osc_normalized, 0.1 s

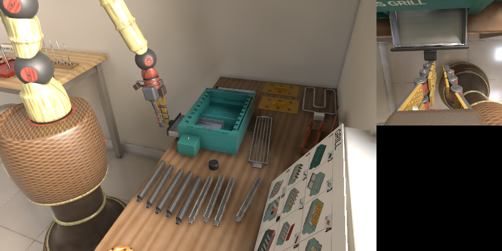R 454 -103 820, 10 -9 -99, -68 -73 0, 14. Base. Camera 240 -1094 1458, 26 79 -55, 93 -35 -6

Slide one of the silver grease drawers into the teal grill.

[0.060, -0.057, -0.003, 0.000, 0.000, 0.000, 0.79, 0.000, 0.000, 0.000]
